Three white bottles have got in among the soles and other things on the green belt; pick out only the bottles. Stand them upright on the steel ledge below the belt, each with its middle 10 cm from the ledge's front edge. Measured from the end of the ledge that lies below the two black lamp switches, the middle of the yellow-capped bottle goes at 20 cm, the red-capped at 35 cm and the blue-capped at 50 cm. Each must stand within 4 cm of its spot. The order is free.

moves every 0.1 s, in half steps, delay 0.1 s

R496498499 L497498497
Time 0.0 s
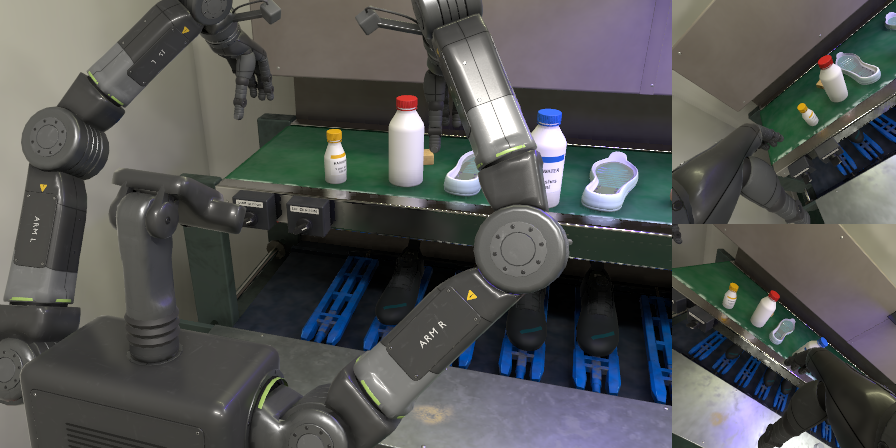C527 R534582478500600500532500595096t515488623i521606624m504606625r487607622l472604602e547594409 L460584529500600500468500405096t515512623i521394624m504394625r487393622l472396602e394584482

R496502517502502507500
R497510547507506519500
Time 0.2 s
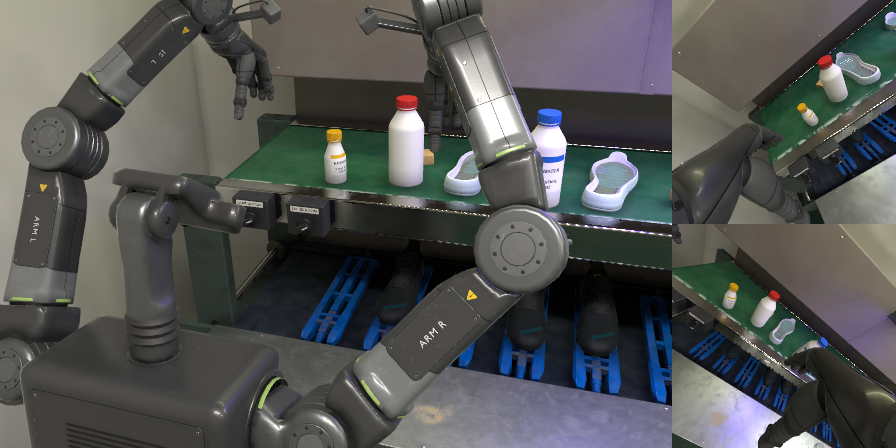C527 R534582478500600500532500595096t515488623i521606624m504606625r487607622l472604602e547594409 L460584529500600500468500405096t515512623i521394624m504394625r487393622l472396602e394584482

R500518571512510529500
R503522581514512533500
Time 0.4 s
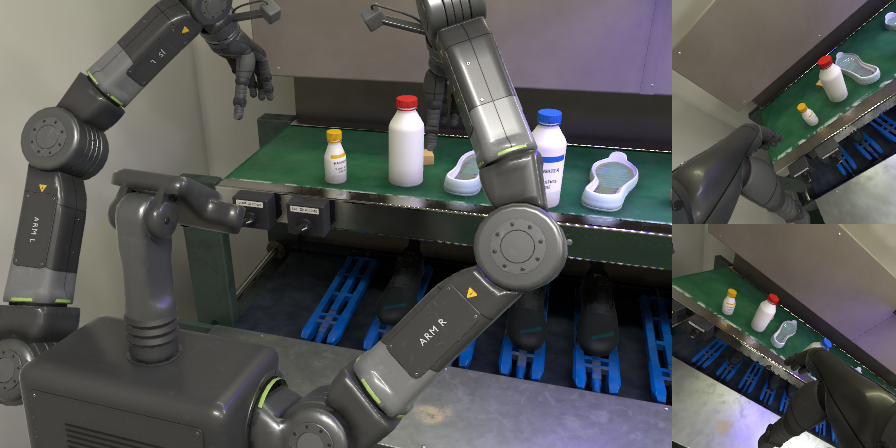C527 R534584484492600503534500594096t515488623i521606624m504606625r487607622l472604602e547594411 L460584529500600500468500405096t515512623i521394624m504394625r487393622l472396602e394584482

R503522584514514533500 L497498500
R503520584516514534500
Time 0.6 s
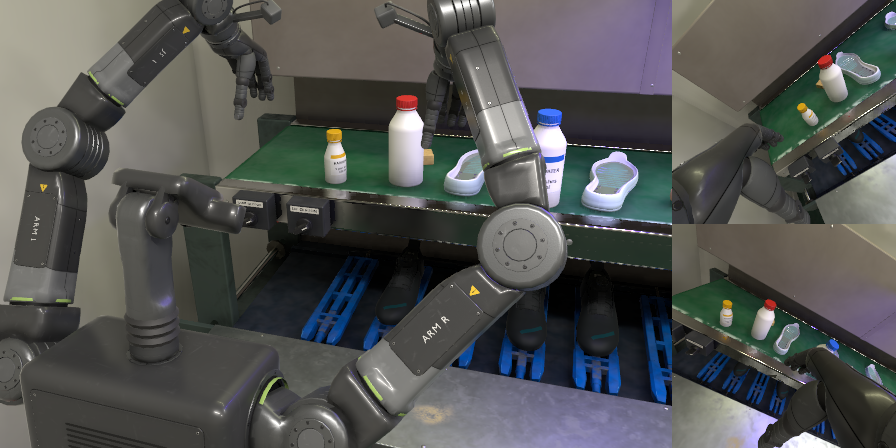C527 R534586493480598508538500592096t515488623i521606624m504606625r487607622l472604602e549596415 L460584529500600500468500405096t515512623i521394624m504394625r487393622l472396602e394584482

R504520579517512533500
R507522579517512533500e515526523
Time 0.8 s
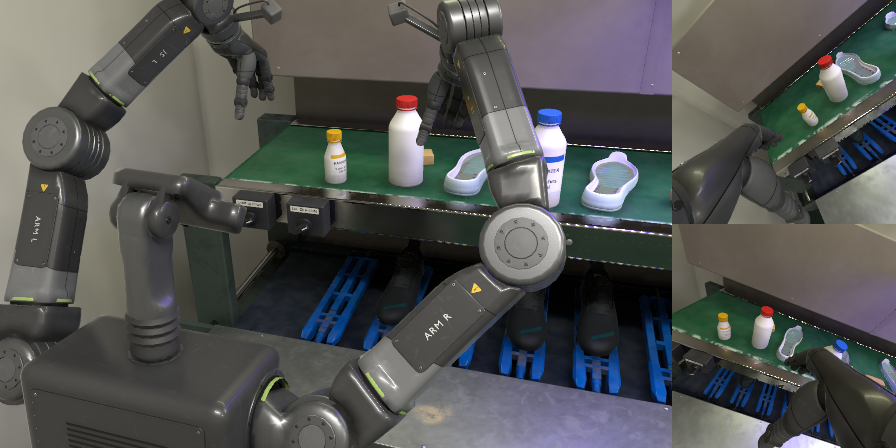C527 R534588502469594514542500591096t515488623i521606624m504606625r487607622l472604602e550599418 L460584529500600500468500405096t515512623i521394624m504394625r487393622l472396602e394584482

R511524577517512533500
R514524577520514532500
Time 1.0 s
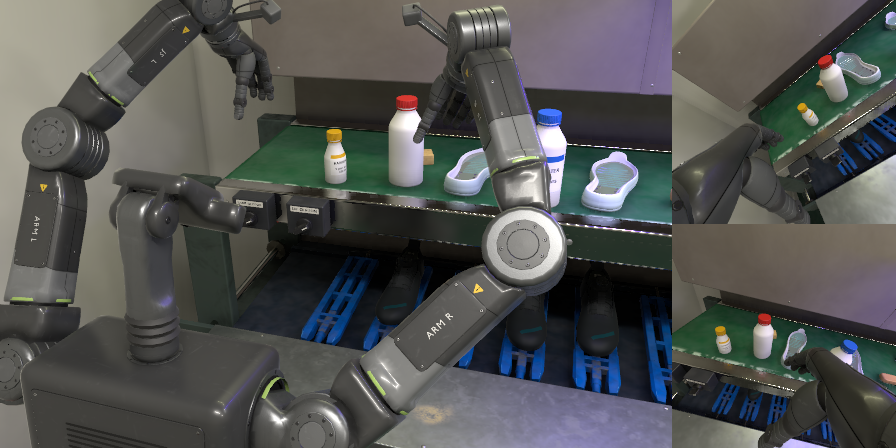C527 R535591510460589521546500589096t515488623i521606624m504606625r487607622l472604602e551601421 L460584529500600500468500405096t515512623i521394624m504394625r487393622l472396602e394584482

R516524574521514531500
R519524574521514531500
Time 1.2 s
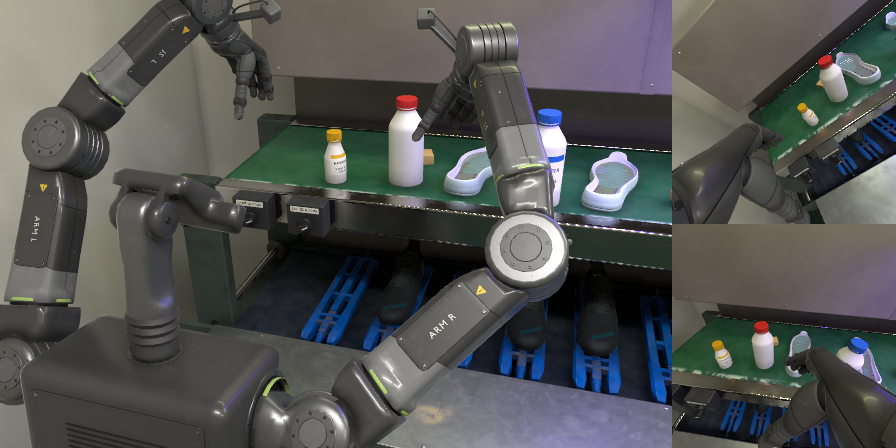C527 R536593518451582528550500587096t515488623i521606624m504606625r487607622l472604602e553605423 L460584529500600500468500405096t515512623i521394624m504394625r487393622l472396602e394584482

R525524573521512531500
R530524570521512531500
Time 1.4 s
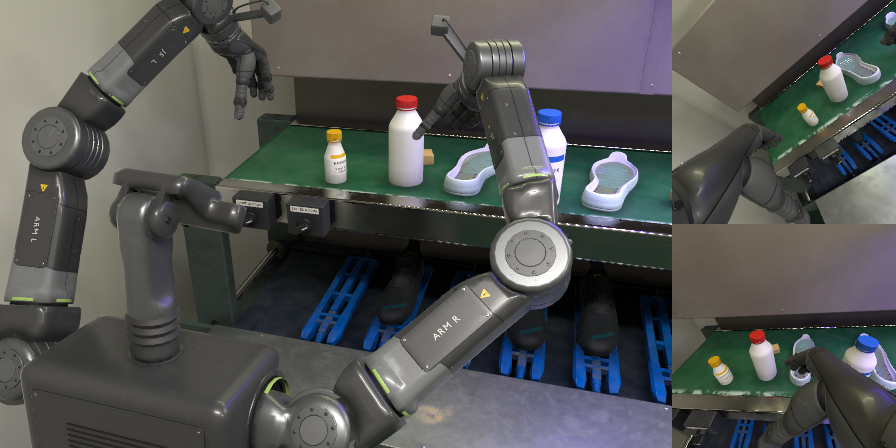C527 R538595526444574536554500584096t515488623i521606624m504606625r487607622l472604602e555608426 L460584529500600500468500405096t515512623i521394624m504394625r487393622l472396602e394584482

R540524565522512529500
R548526561522514529500e515538513
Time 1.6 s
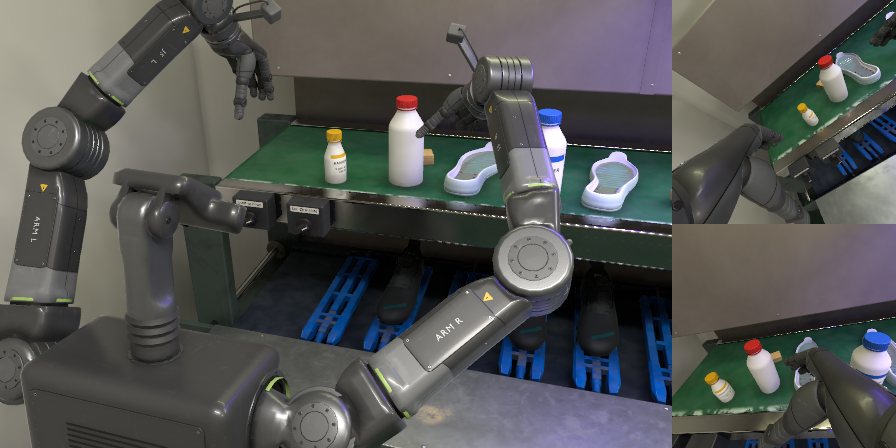C527 R541598534438565543557500582096t515488623i521606624m504606625r487607622l472604602e556612428 L460584529500600500468500405096t515512623i521394624m504394625r487393622l472396602e394584482

R547530566522514529500
R539534572522512527500
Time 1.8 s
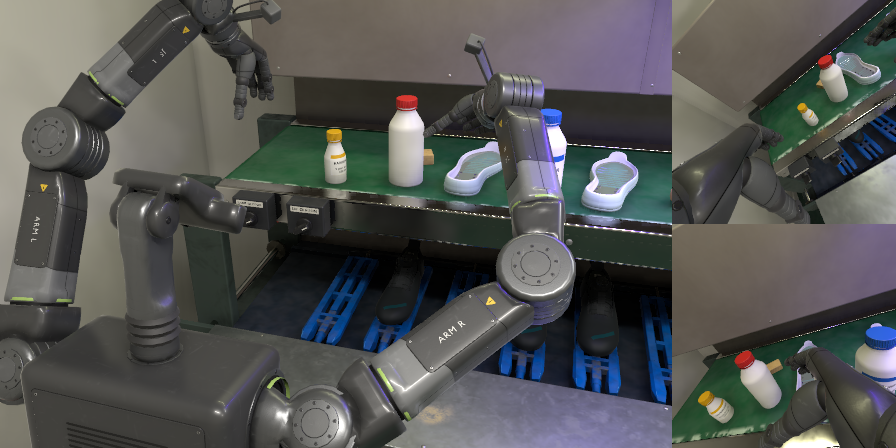C527 R547600541434555551561500579096t515488623i521606624m504606625r487607622l472604602e558616430 L460584529500600500468500405096t515512623i521394624m504394625r487393622l472396602e394584482

R513536571519510521500
R488534563512508513500
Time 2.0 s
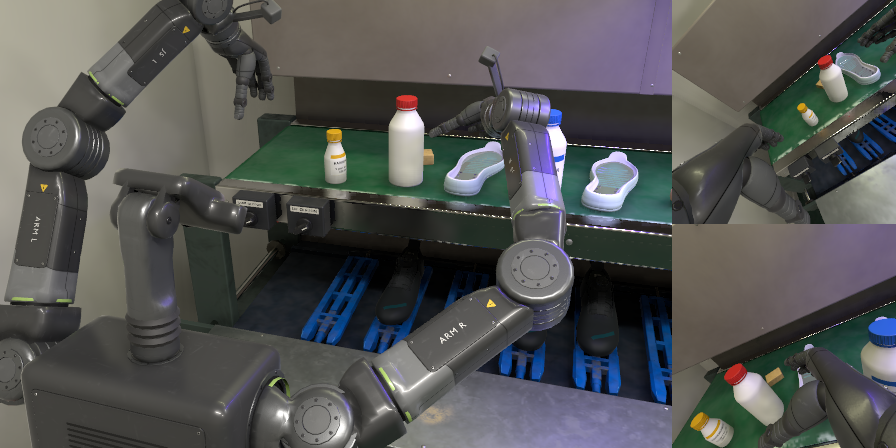C527 R550604549431545557564500577096t515488623i521606624m504606625r487607622l472604602e559620432 L460584529500600500468500405096t515512623i521394624m504394625r487393622l472396602e394584482

R476520540
R483508517503502503500
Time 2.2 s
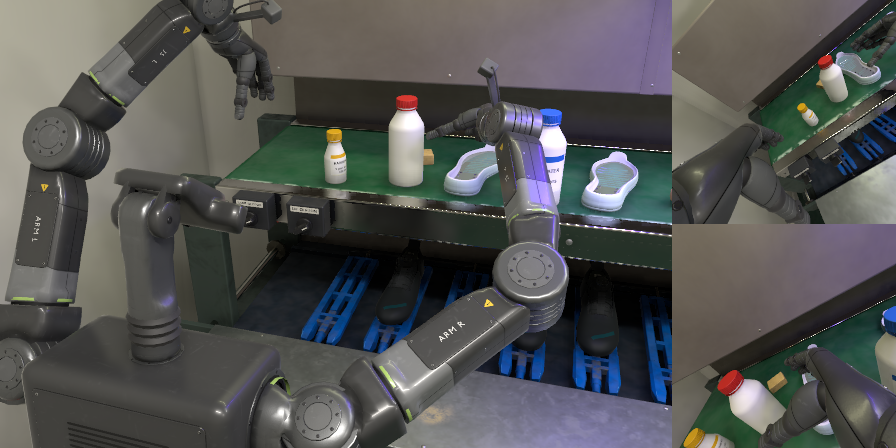C527 R549607555431540560565500576096t515488623i521606624m504606625r487607622l472604602e558623436 L460584530500600500468500405096t515512623i521394624m504394625r487393622l472396602e394584482

hold
R498498496500500500500
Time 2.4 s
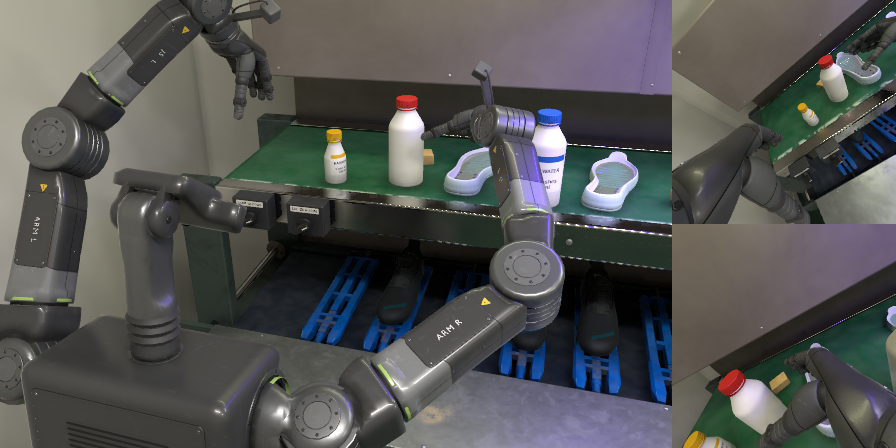C527 R548608556431539561566500575096t515488623i521606624m504606625r487607622l472604602e558624437 L459584530500600500468500405096t515512623i521394624m504394625r487393622l472396602e394584482

hold
hold
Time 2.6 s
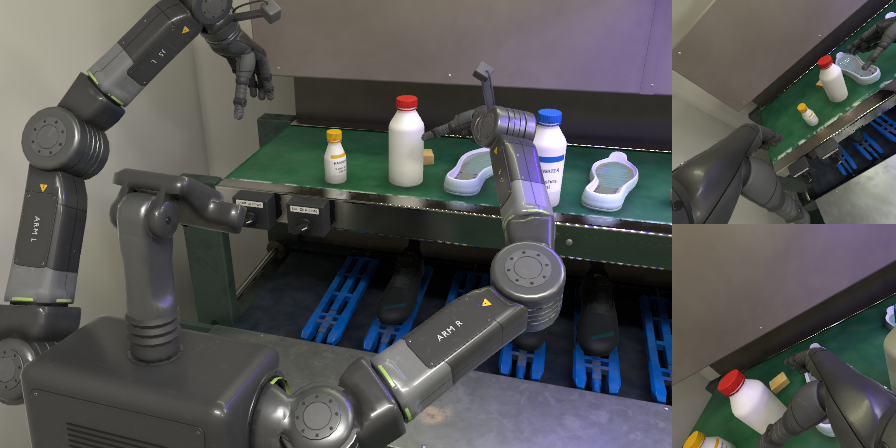C527 R548608556431539560566500575096t515488623i521606624m504606625r487607622l472604602e558624437 L460584529500600500468500405096t515512623i521394624m504394625r487393622l472396602e394584482

hold
hold
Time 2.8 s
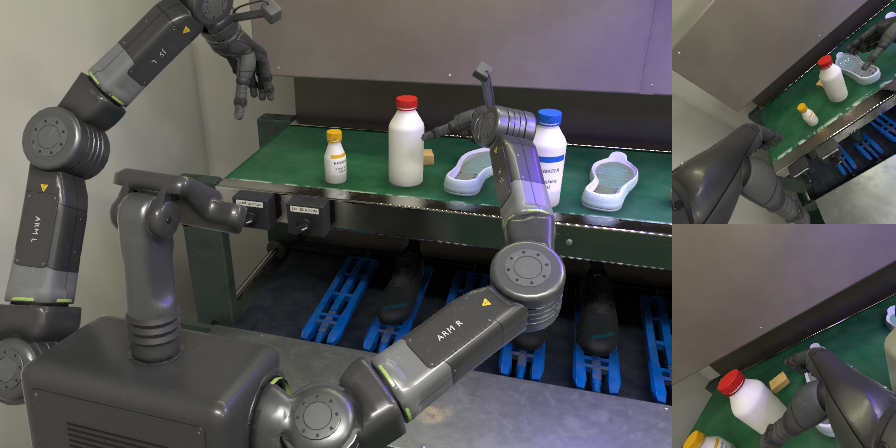C527 R548608556431539560566500575096t515488623i521606624m504606625r487607622l472604602e558624437 L460584529500600500468500405096t515512623i521394624m504394625r487393622l472396602e394584482

R495494496
R494492495
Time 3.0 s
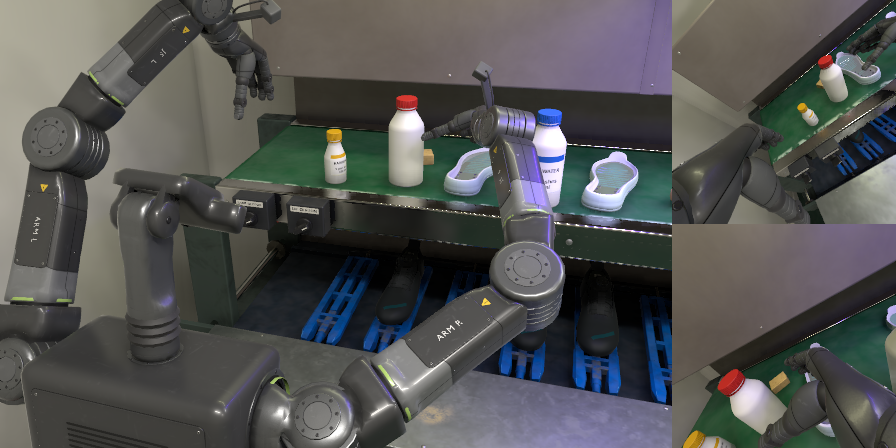C527 R548608556431539560566500575096t515488623i521606624m504606625r487607622l472604602e558624437 L460584529500600500468500405096t515512623i521394624m504394625r487393622l472396602e394584482

R494494498
hold
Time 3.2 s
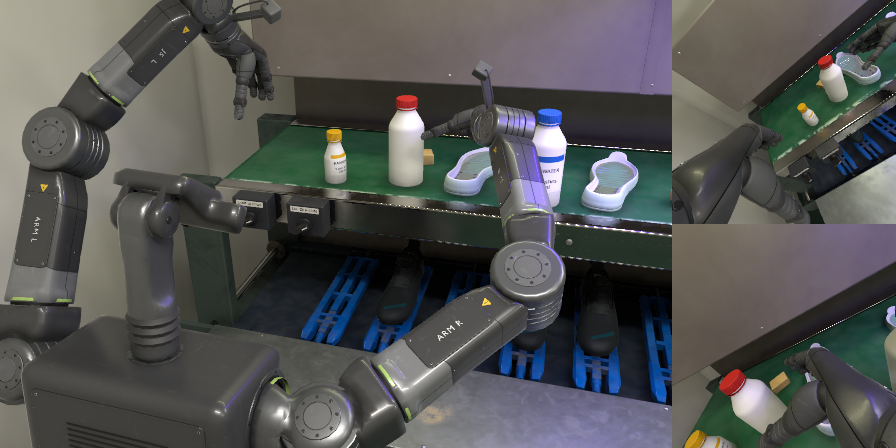C527 R547607556431539560566500575096t515488623i521606624m504606625r487607622l472604602e558624437 L460584529500600500468500405096t515512623i521394624m504394625r487393622l472396602e394584482

hold
hold
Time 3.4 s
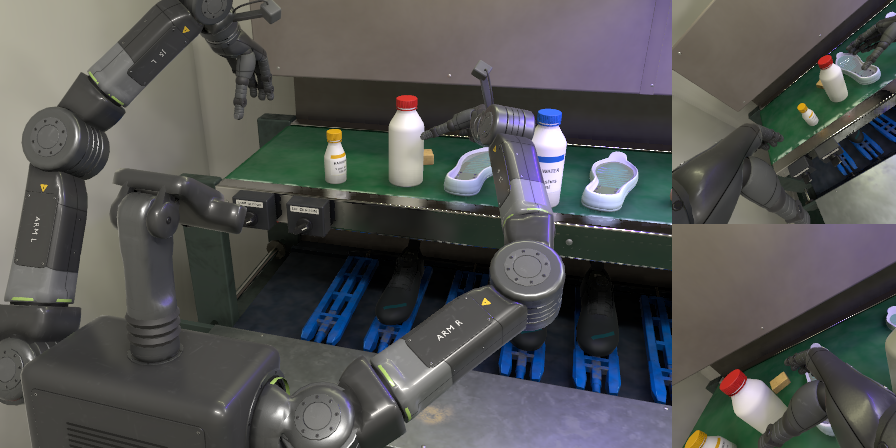C527 R547607556431539560566500575096t515488623i521606624m504606625r487607622l472604602e558624437 L460584529500600500468500405096t515512623i521394624m504394625r487393622l472396602e394584482

R476510516
R453524537
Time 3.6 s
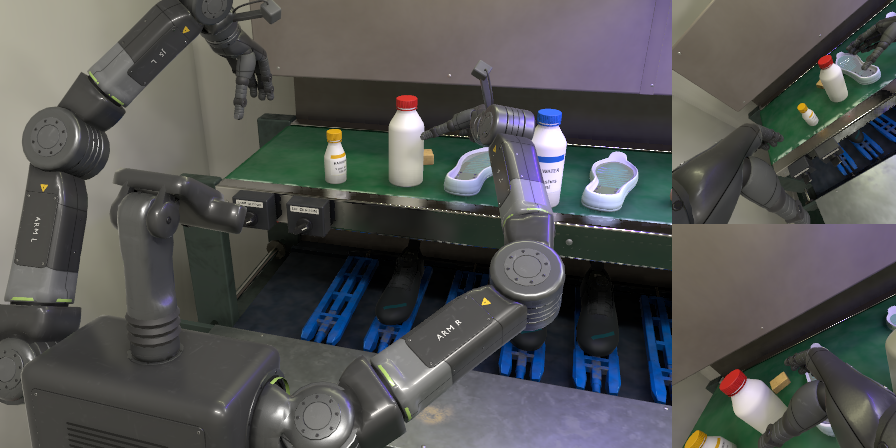C527 R547607556431539560566500575096t515488623i521606624m504606625r487607622l472604602e558624437 L460584529500600500468500405096t515512623i521394624m504394625r487393622l472396602e394584482

R434536554
R431538560
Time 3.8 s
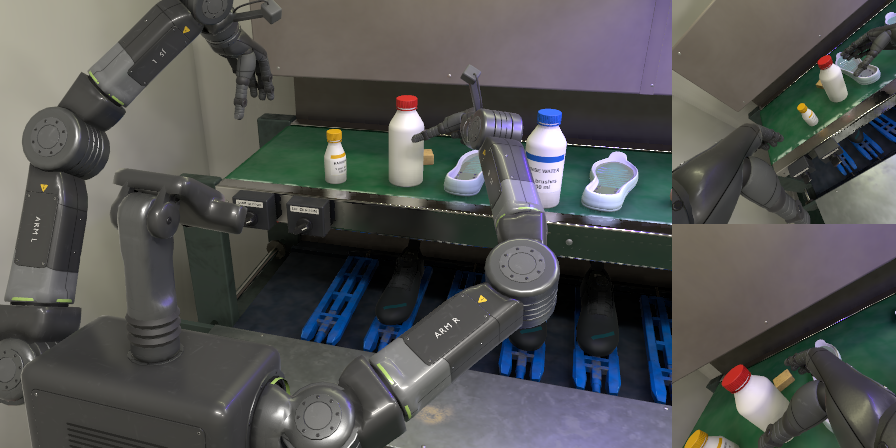C527 R542611561430539560565500576096t515488623i521606624m504606625r487607622l472604602e557624439 L460584529500600500468500405096t515512623i521394624m504394625r487393622l472396602e394584482

R440534549
R455524535
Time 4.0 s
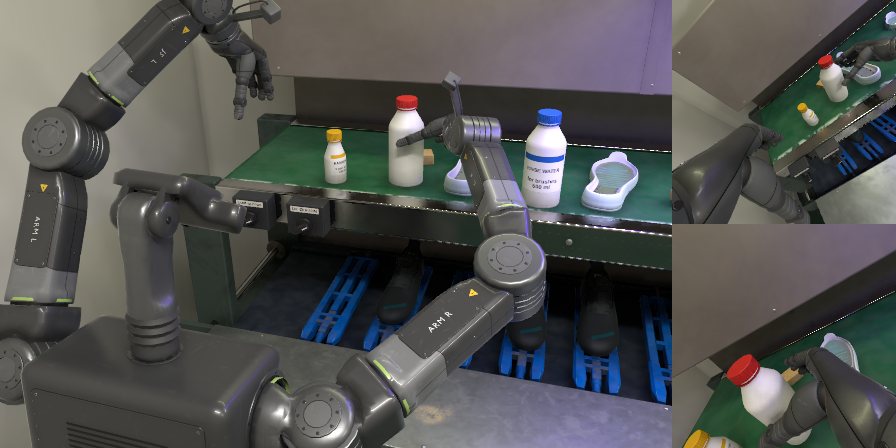C527 R535615567430539560565500576096t515488623i521606624m504606625r487607622l472604602e554624444 L460584530500600500468500405096t515512623i521394624m504394625r487393622l472396602e394584482

R476512516
R490502505
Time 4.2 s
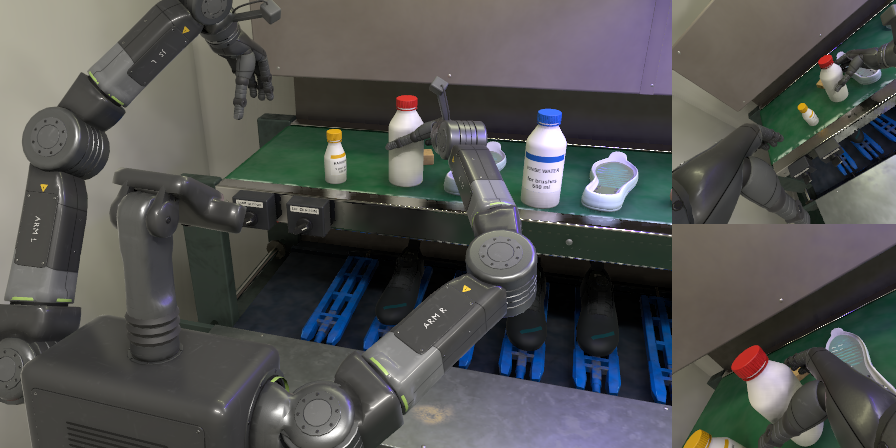C527 R531618570430539560565500576096t515488623i521606624m504606625r487607622l472604602e552625447 L460584530500600500468500405096t515512623i521394624m504394625r487393622l472396602e394584482

hold
hold
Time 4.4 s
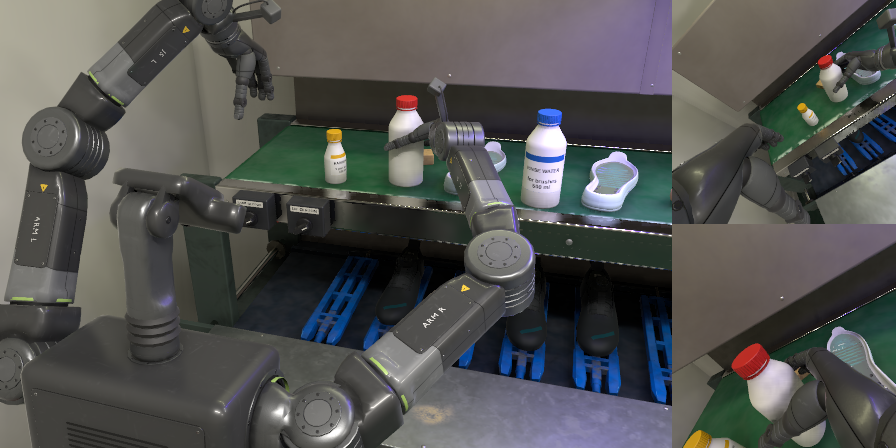C527 R531618570431539560566500575096t515488623i521606624m504606625r487607622l472604602e552625448 L460584529500600500468500405096t515512623i521394624m504394625r487393622l472396602e394584482

hold
Rt500505501i500495501m500495500r500495500l500497502
hold
Rt500504501i500495501m500495500r500495500l500497502
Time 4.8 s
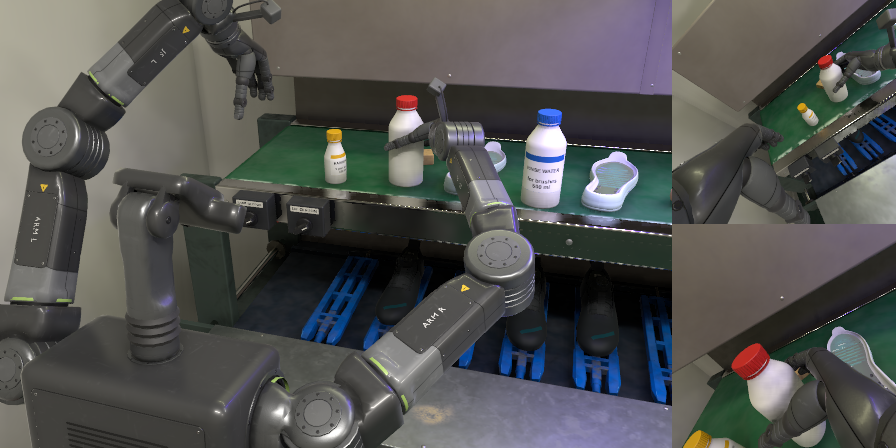C527 R531618571431539560566500575096t515490624i521603625m504604625r488604622l472603603e552625448 L460584529500600500468500405096t515512623i521394624m504394625r487393622l472396602e394584482

Rt500506500i500494500m500495500r500495500l500496502
Rt500506500m500495500r500495500
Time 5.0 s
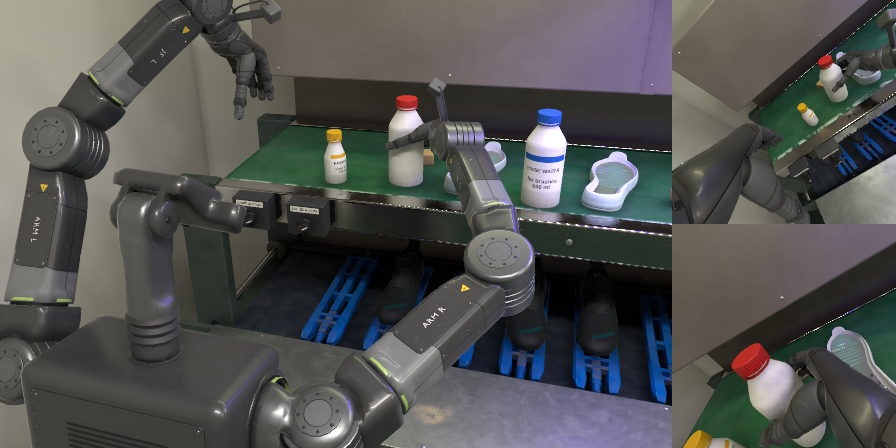C527 R531618571430539560566500575093t515493624i521600625m504601625r488601622l472601604e552625448 L460584529500600500468500405096t515512623i521394624m504394625r487393622l472396602e394584482

Ri500496500m500495500r500495500l500497502
Rt500505500i500495500m500495500r500495500
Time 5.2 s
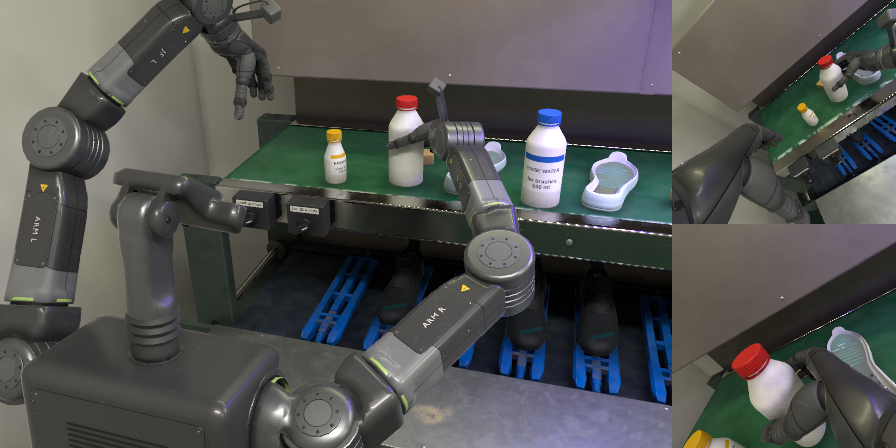C527 R531618570430539560566500576084t515498624i521595625m504598625r488598622l472598605e552625448 L460584529500600500468500405096t515512623i521394624m504394625r487393622l472396602e394584482

Rt500506500i500495500m500495500r500495500l500498501
Rt500506500m500495500r500495500l501495502
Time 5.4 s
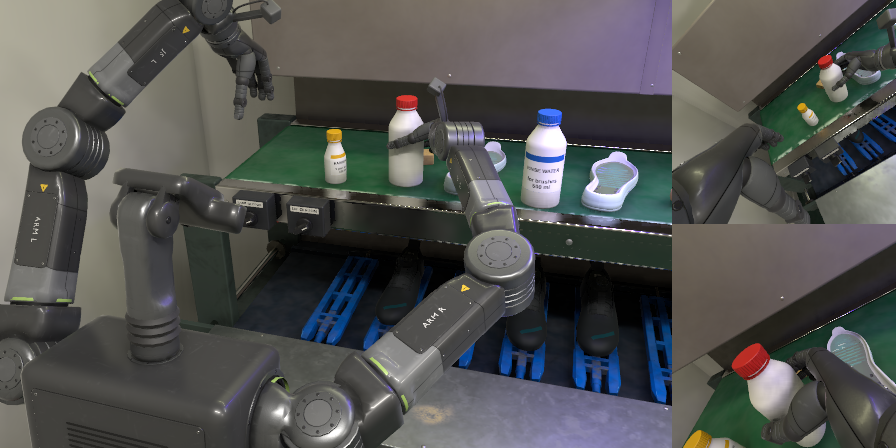C527 R531618571431539560566500575079t515500624i521593625m504595625r488595622l472597606e552625448 L460584529500600500468500405096t515512623i521394624m504394625r487393622l472396602e394584482

Rt500506500i500495500m500495500r500495500l500495502
Rt500506500i500495500m500495500r500495500
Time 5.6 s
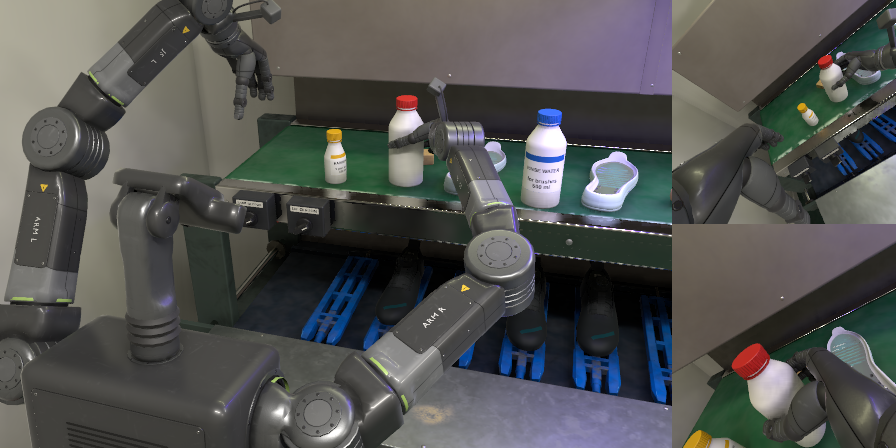C527 R531618570431539560566500575072t515504624i521591625m504592625r488592622l473594608e552625448 L460584529500600500468500405096t515512623i521394624m504394625r487393622l472396602e394584482

Rt500501500i500495500m500495500r500495500l500495501
Ri500495500m500495500r500495500l500495500
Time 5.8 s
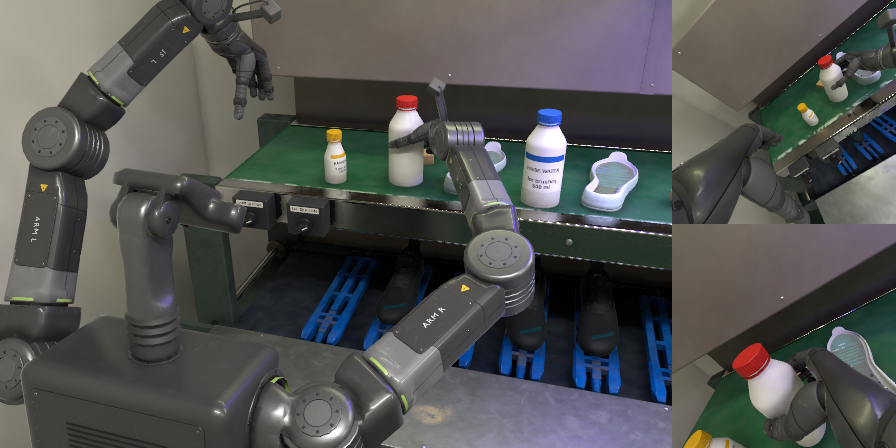C527 R531618570430539560566500576068t515505624i521587625m504589625r488589622l472590609e552625448 L460584529500600500468500405096t515512623i521394624m504394625r487393622l472396602e394584482

Ri500501500m500495500r500495500l500497500
Rt500503500i500499500m499500500r500495500l499499499
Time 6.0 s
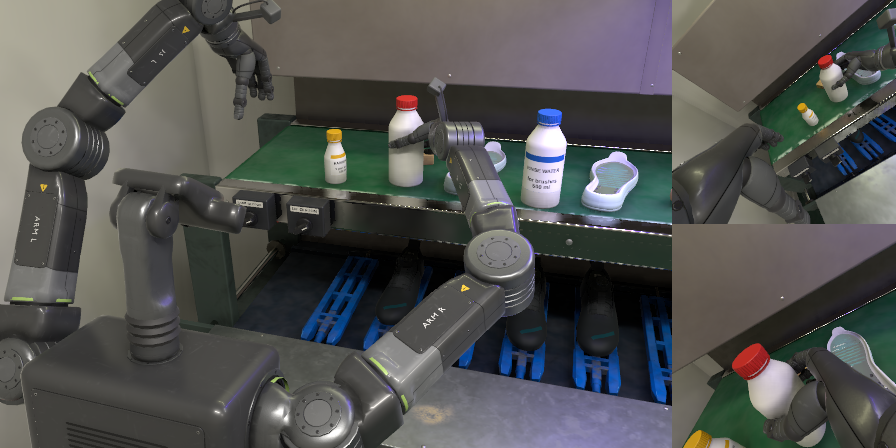C527 R531618571431539560566500575067t515504624i521586625m504587625r488586622l473584611e552625448 L460584529500600500468500405096t515512623i521394624m504394625r487393622l472396602e394584482

Rt500515500i500494500m500498500l499500498
Rt501528498i500487499m500495499
Rt502535495i500483499m500492499r500496500
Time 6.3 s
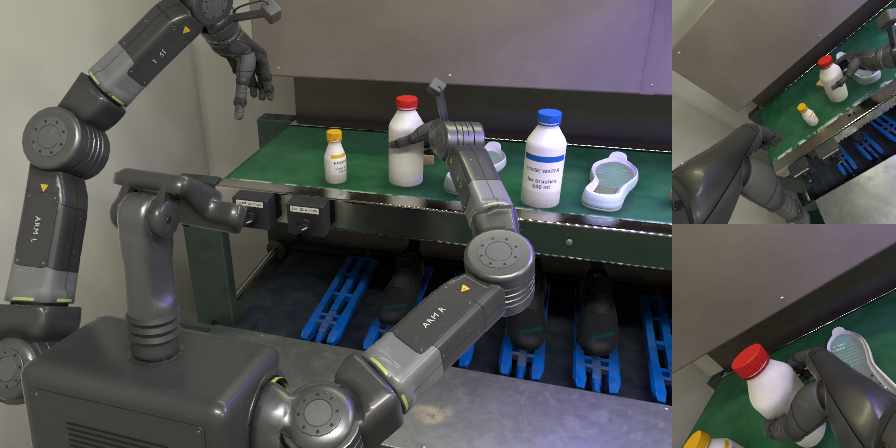C527 R531618571430539560566500576066t515505624i521586625m504586625r488584622l473582611e552625448 L460584529500600500468500405096t515512623i521394624m504394625r487393622l472396602e394584482

R497486497m500491499e494490500
R497464497t502534494i499482498m500490498l500499500
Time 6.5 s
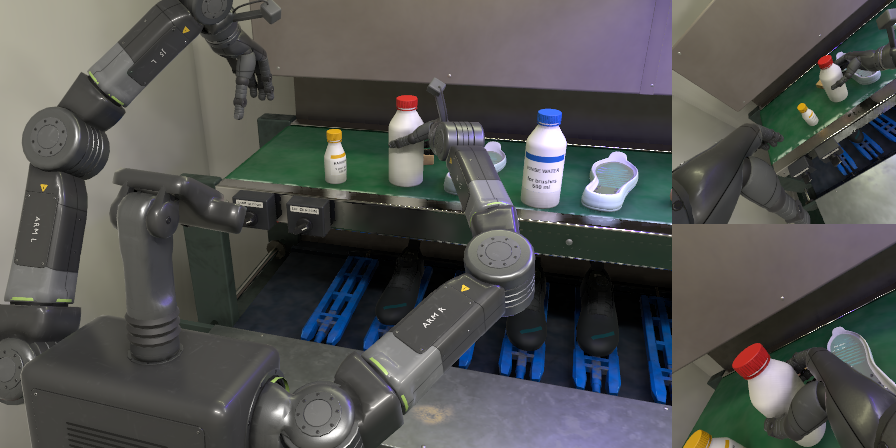C527 R531618570430539560566500576063t515507624i521585625m504586625r488585622l473582609e552625448 L460584529500600500468500405096t515512623i521394624m504394625r487393622l472396602e394584482

R497442497
R495430496
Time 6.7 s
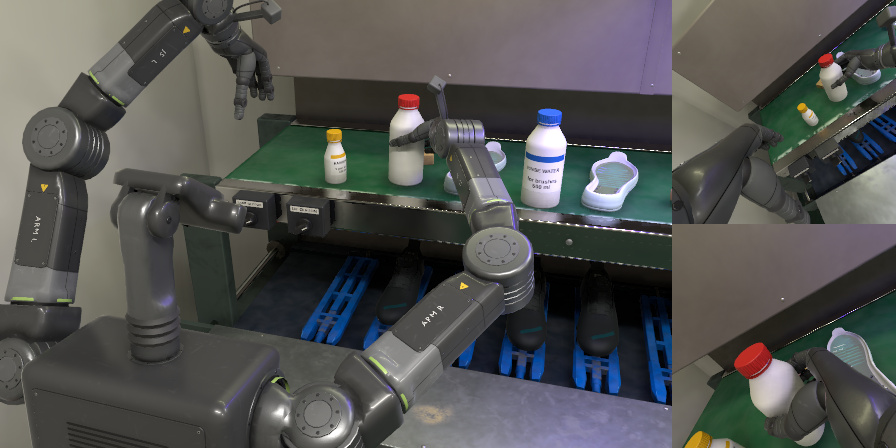C527 R531616571431540560566500576063t515508624i521585625m504586625r487585622l472583609e551623448 L460584530500600500468500405096t515512623i521394624m504394625r487393622l472396602e394584482

R495442496
R495466496
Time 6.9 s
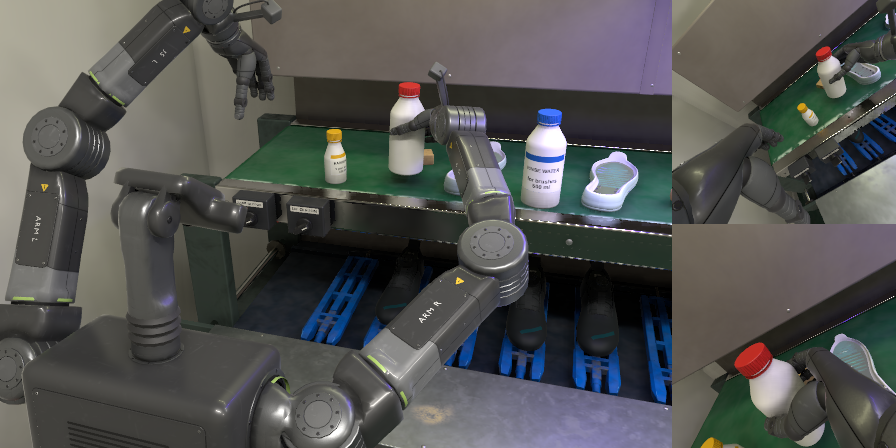C527 R531609571430539560566500576063t515508624i521585625m503586625r487585622l473582609e549621449 L460584530500600500468500405096t515512623i521394624m504394625r487393622l472396602e394584482

hold
hold
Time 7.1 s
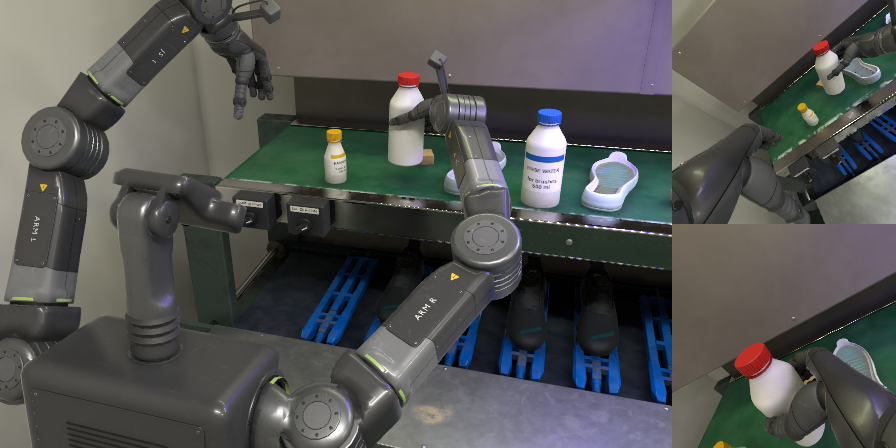C527 R531606570431539560566500576063t515508624i521585625m503586625r487585622l473582609e547619450 L459584529500600500468500405096t515512623i521394624m504394625r487393622l472396602e394584482

hold
hold
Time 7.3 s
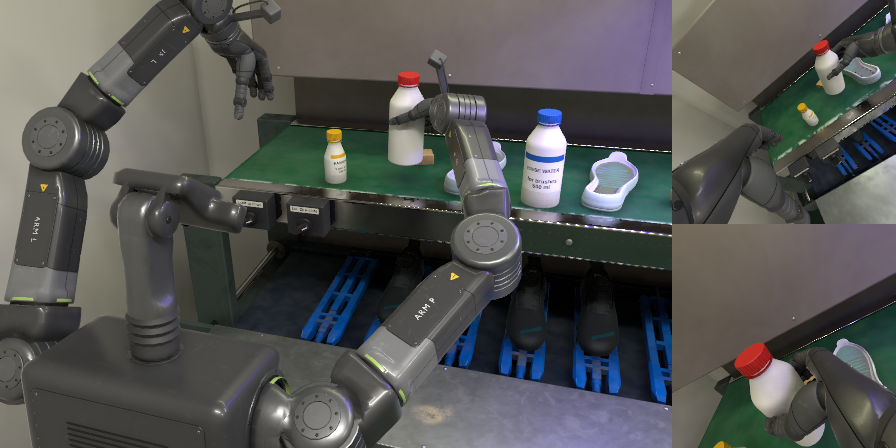C527 R531606570430539560566500576063t515508624i521585625m503586625r487585622l473582609e547619450 L460584529500600500468500405096t515512623i521394624m504394625r487393622l472396602e394584482

R482496469500496500500
R467498440500492500500
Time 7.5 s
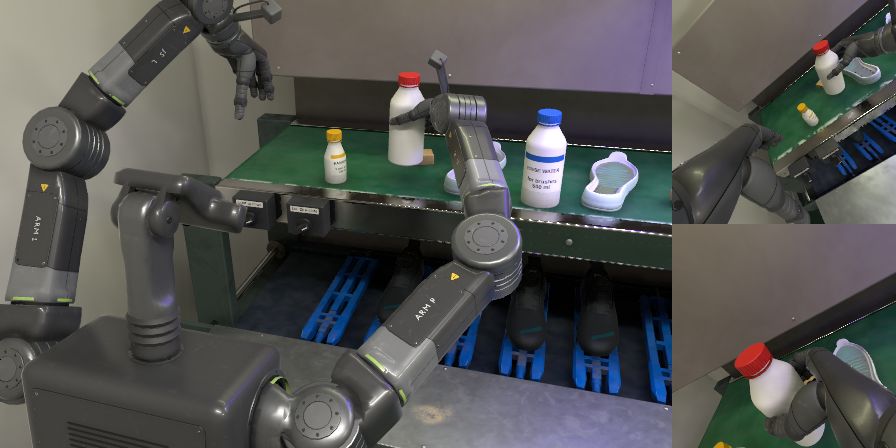C527 R531606570430539560566500576063t515508624i521585625m503586625r487585622l473582609e547619450 L460584529500600500468500405096t515512623i521394624m504394625r487393622l472396602e394584482

R454498414500488497500
R448498404500486497500
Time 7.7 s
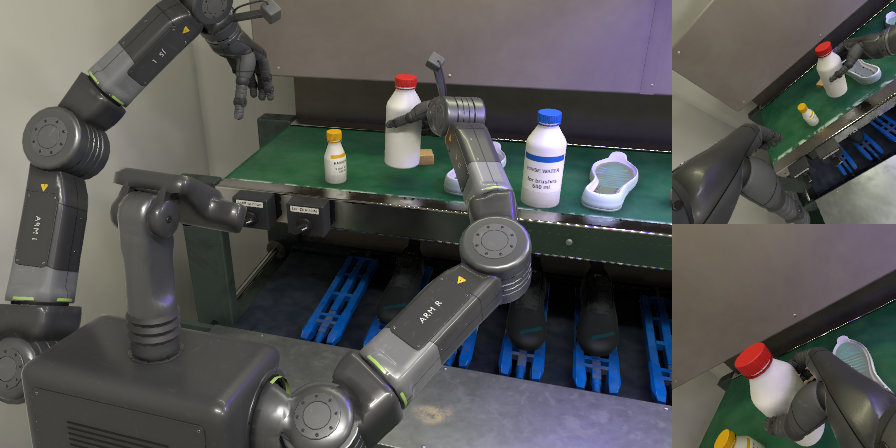C527 R528606565429539558564500577063t515508624i521585625m503586625r487585622l473582609e551619445 L460584530500600500468500405096t515512623i521394624m504394625r487393622l472396602e394584482

R443502397498484499500e540500421
R445510398498484499500t501533494m501490499
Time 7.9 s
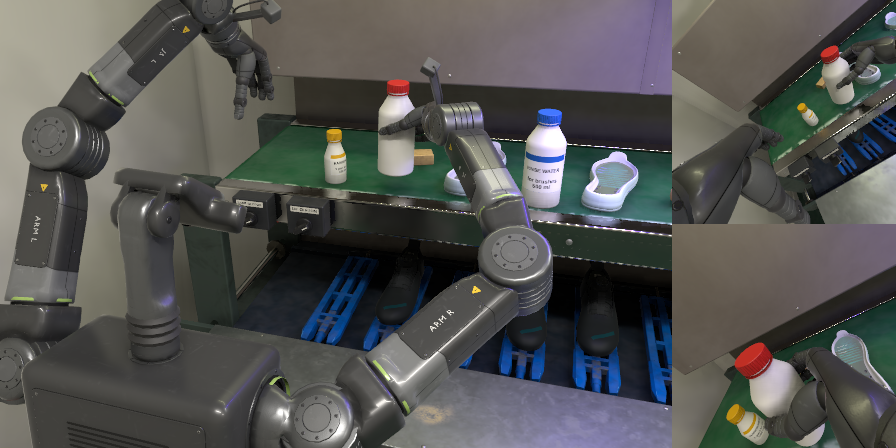C527 R523606556427540555560500580063t515508624i521585625m503586625r487585622l473582609e556619437 L460584529500600500468500405096t515512623i521394624m504394625r487393622l472396602e394584482

R445518398497484497500
R446526400497484497500
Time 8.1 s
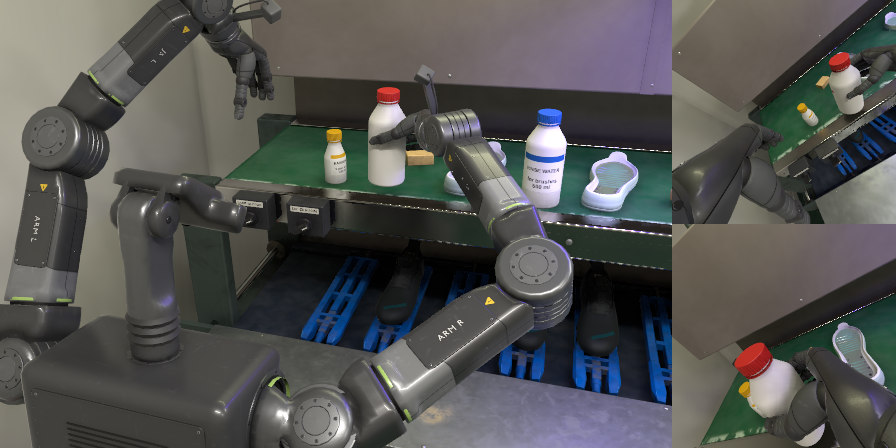C527 R518607545424540551556500583063t515508624i521585625m503586625r487585622l473582609e559619430 L460584529500600500468500405096t515512623i521394624m504394625r487393622l472396602e394584482

R449536402498484499500
R451548406500482497500e526530435
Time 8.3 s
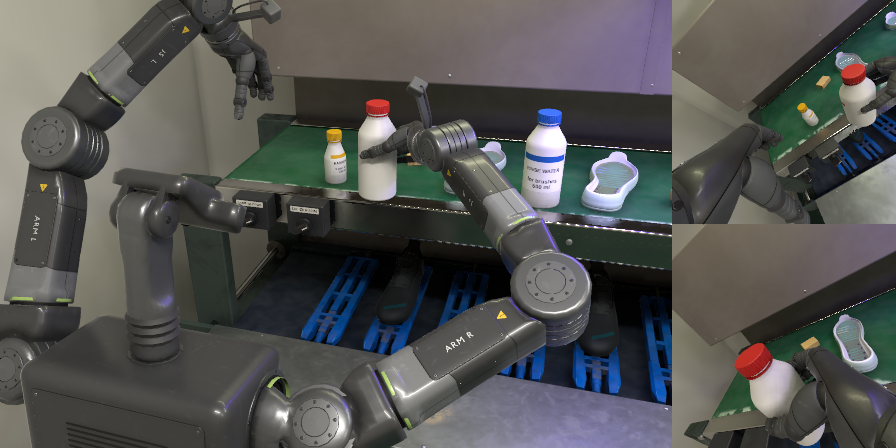C527 R513610535422541547552500585063t514508624i521585625m504586625r487585622l473582609e563621423 L460584529500600500468500405096t515512623i521394624m504394625r487393622l472396602e394584482

R456558413498482499500
R458568417498484499500
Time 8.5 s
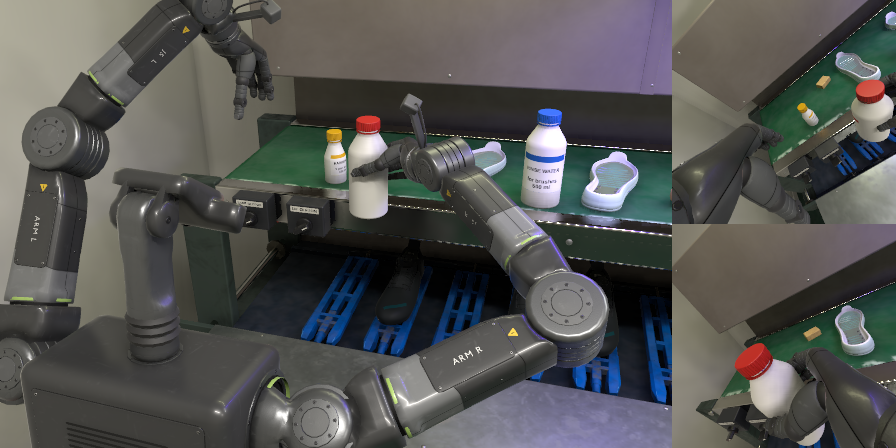C527 R508615526420542543547500588063t514508624i521585625m504586625r487585622l473582609e566625416 L460584529500600500468500405096t515512623i521394624m504394625r487393622l472396602e394584482

R464580425498484499500
R466588432498484499500
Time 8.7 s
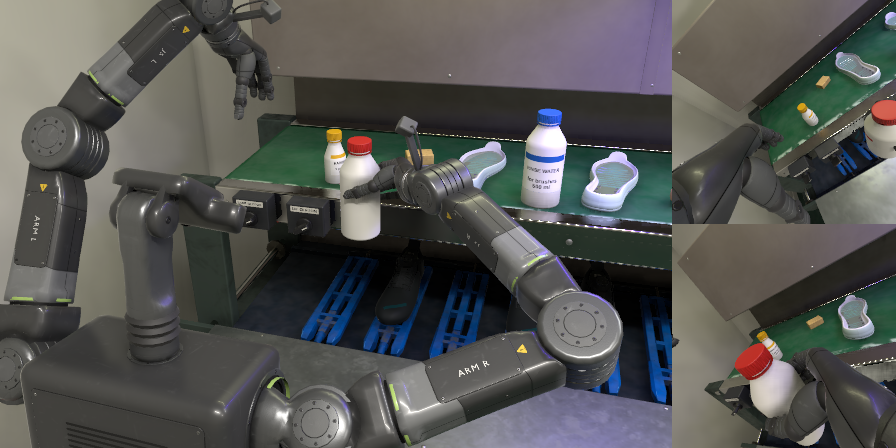C527 R504622517418542539542500591063t514508624i521585625m504586625r487585622l473582609e568628410 L460584529500600500468500405096t515512623i521394624m504394625r487393622l472396602e394584482

R474594441498486499500
R477598447500488500500
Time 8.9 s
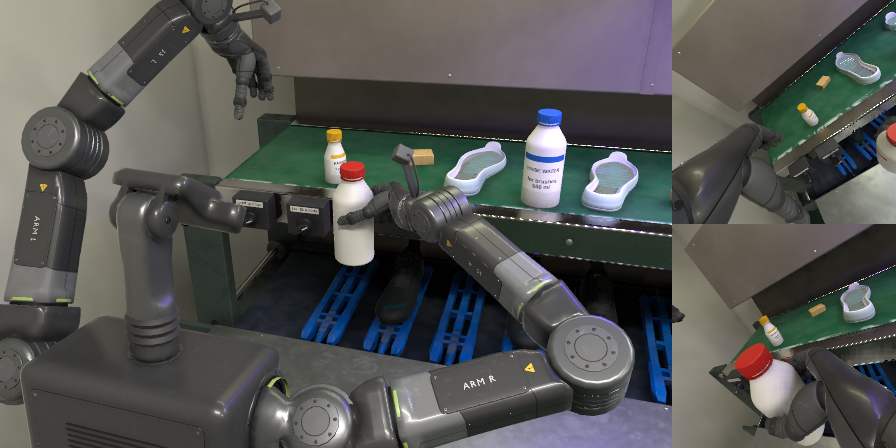C527 R501631510416542534537500593063t514508624i521585625m504586625r487585622l473582609e570634405 L460584529500600500468500405096t515512623i521394624m504394625r487393622l472396602e394584482

R481602455500488500500
R481604458500488500500
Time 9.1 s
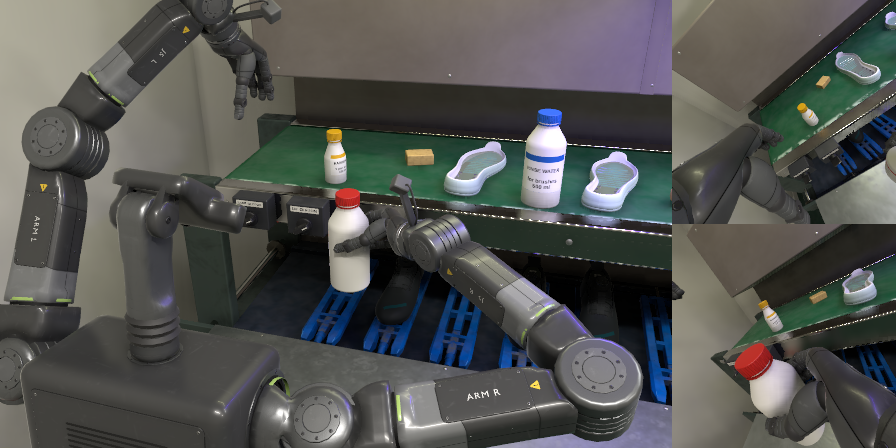C527 R499642504415542531534500594063t514508624i521585625m504586625r487585622l473582609e571639400 L460584529500600500468500405096t515512623i521394624m504394625r487393622l472396602e394584482

R483608462498490499500
R486608464500492500500e499526476
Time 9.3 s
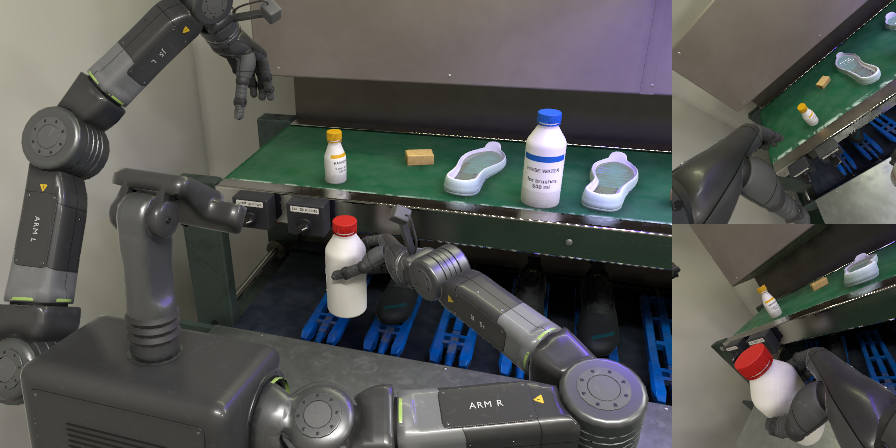C527 R497653500413542527530500595063t514508624i521585625m504586625r487585622l473582609e571644397 L460584529500600500468500405096t515512623i521394624m504394625r487393622l472396602e394584482

R486610470500492500500
R489606475501494498500t503533495
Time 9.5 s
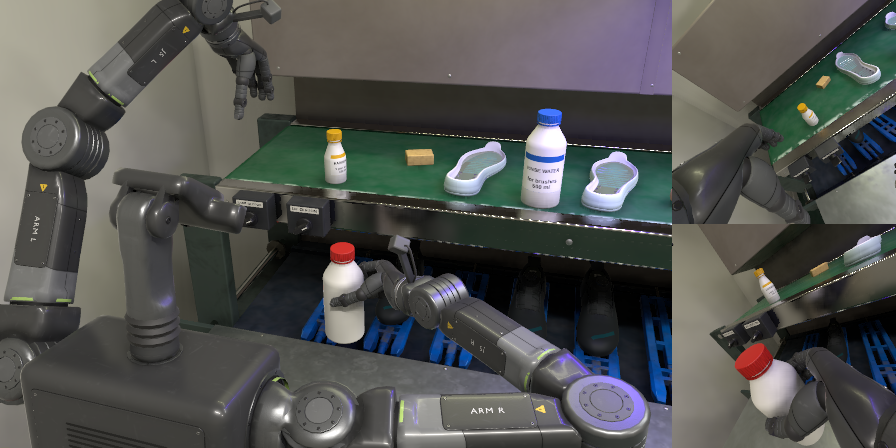C527 R496664496413542524527500596063t514508624i521585625m504586625r487585622l473582609e571647394 L460584529500600500468500405096t515512623i521394624m504394625r487393622l472396602e394584482

R491602479498496499500
R493590484498496499500
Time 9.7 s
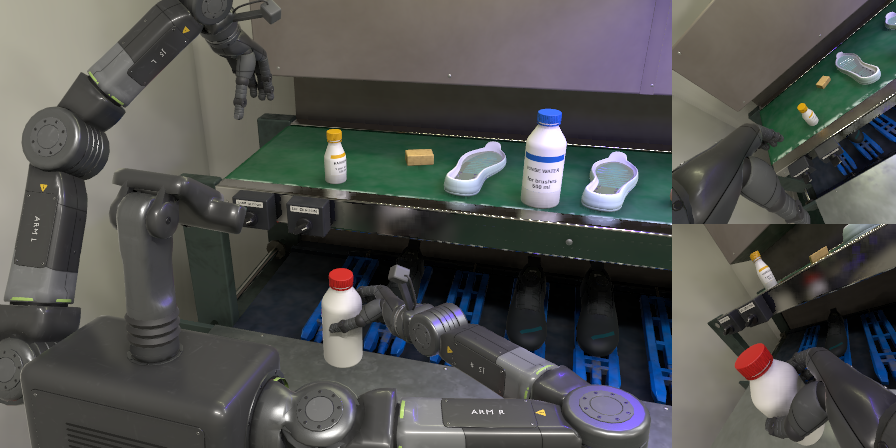C527 R495675494412542523525500597063t514508624i521585625m504586625r487585622l473582609e571649392 L460584529500600500468500405096t515512623i521394624m504394625r487393622l472396602e394584482

R493570489
R495552493
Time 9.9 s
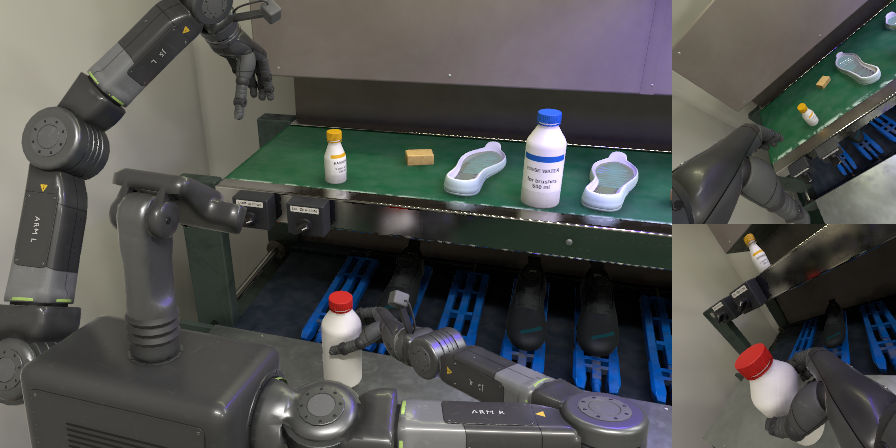C527 R495685492412542521523500597063t514507624i521585625m504586625r487585622l473582609e571651393 L460584529500600500468500405096t515512623i521394624m504394625r487393622l472396602e394584482

R495526496
hold
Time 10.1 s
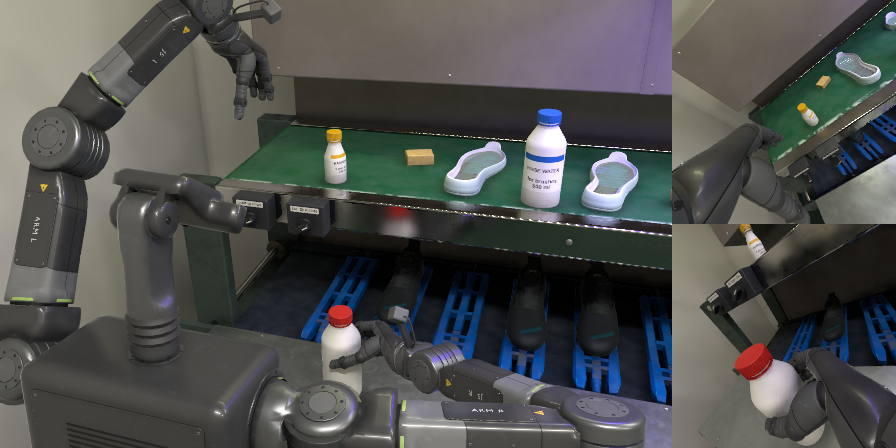C527 R494691492412543521523500597063t514507624i521585625m504586625r487585622l473582609e571652394 L460584529500600500468500405096t515512623i521394624m504394625r487393622l472396602e394584482

hold
hold
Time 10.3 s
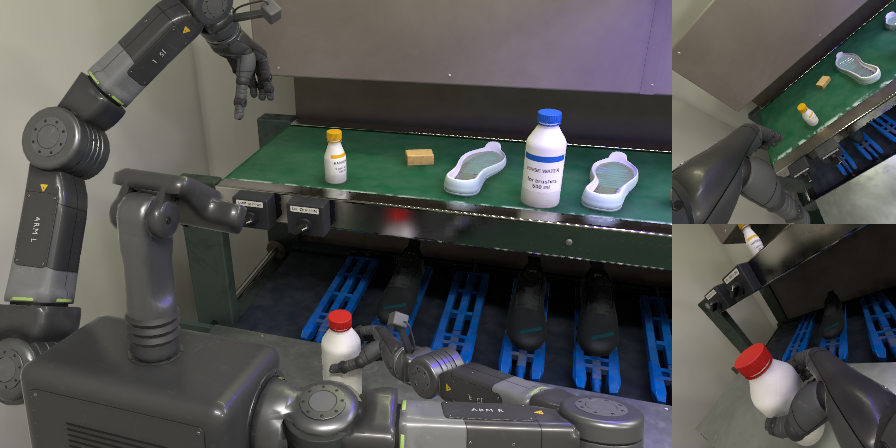C527 R494693491412542521523500597063t514507624i521585625m504586625r487585622l473582609e571652394 L460584529500600500468500405096t515512623i521394624m504394625r487393622l472396602e394584482

hold
R497498500
